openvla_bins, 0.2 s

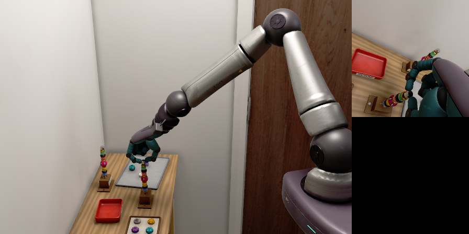R -100 143 1355, 1 91 41, -94 -12 30, 0, tips 11 36 107, 25 56 108, 7 44 72, -9 41 66, -21 39 59. Base. Camera 829, -2 -91 -41

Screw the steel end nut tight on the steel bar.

128 128 128 128 128 128 0 130 128 127 127 129 128 128 128 129 128 128 128 128 128 128 128 128 128
